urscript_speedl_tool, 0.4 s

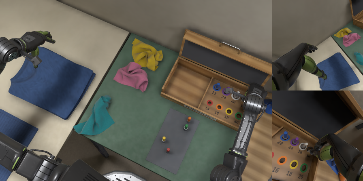R 425 1417 485, 0 100 -1, 51 0 86, 3, tips 15 38 123, 24 56 125, 6 56 125, -10 43 56, -22 42 51. L -402 1146 584, 0 100 0, -45 0 -89, 96, tips 15 12 123, 21 -106 124, 4 -106 125, -13 -107 122, -28 -104 102. Base. Camera 2371, -4 94 35, 100 4 0

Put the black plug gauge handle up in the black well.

speedl(in_tool([-0.007, 0.036, 0.008, -0.01, -0.02, 0.03]), a=5) # right
rq_move(255) # right
set_thumb([0.000, 0.000, 0.000]) # right
set_index([0.000, 0.000, 0.000]) # right
set_middle([0.000, 0.000, 0.000]) # right
set_ring([0.000, 0.000, 0.000]) # right
set_little([0.000, 0.000, 0.000]) # right
speedl(in_tool([-0.001, -0.001, 0.000, 0.00, 0.00, 0.00]), a=5) # left
rq_move(0) # left
set_thumb([0.000, 0.000, 0.000]) # left
set_index([0.000, 0.000, 0.000]) # left
set_middle([0.000, 0.000, 0.000]) # left
set_ring([0.000, 0.000, 0.000]) # left
set_little([0.000, 0.000, 0.000]) # left
set_base([0.000, 0.000, 0.000])
